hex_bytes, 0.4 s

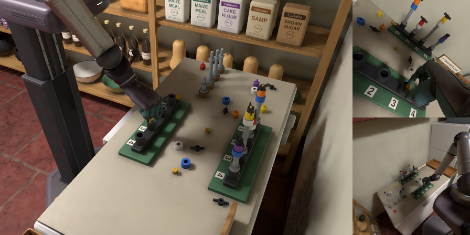R -81 646 737, 3 100 -1, 90 -3 -43, 8, tips 15 31 124, 16 63 125, 7 45 63, -11 43 56, -22 41 51. Base. Camera 739, 0 66 75, 100 0 0

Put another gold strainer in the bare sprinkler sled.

7FC8037F9800800800DDA7FF7F18007FF8118008007E68638037ED84B7FD7E9832800800800
